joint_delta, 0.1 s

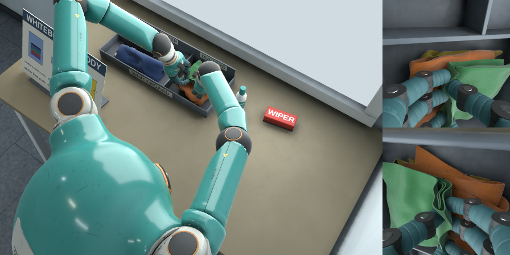R joints 113 -2 -87 43 88 -52 -131, 547 273 54, 23 38 -90, -88 -30 -36, 0, tips 0 -8 145, 12 7 145, -12 5 148. L joints 121 89 -124 114 -106 35 74, 524 341 57, 38 -8 -92, 89 29 35, 0, tips 0 8 145, 12 -4 146, -12 -4 146. Torso joints 410. Base. Camera -79 -410 1264, 34 40 -85, 79 -62 3

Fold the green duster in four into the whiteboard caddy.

R498496504493507491492500t500512495i500494498m500488495 L500498499497515501488500t500475485i500519490m500519490 B500500500
